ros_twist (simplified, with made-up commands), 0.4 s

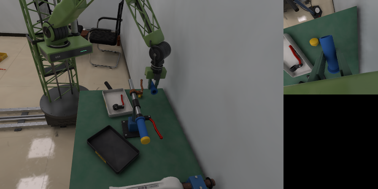R 883 207 82, -2 0 -100, 52 85 -1, 30. Camera 1390 -451 694, -52 58 -63, 68 73 12

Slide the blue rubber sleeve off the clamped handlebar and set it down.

twist: {linear: {x: 0.012, y: 0.004, z: -0.151}, angular: {x: 0.00, y: -0.02, z: 0.01}}
gripper: {position: 0.020}
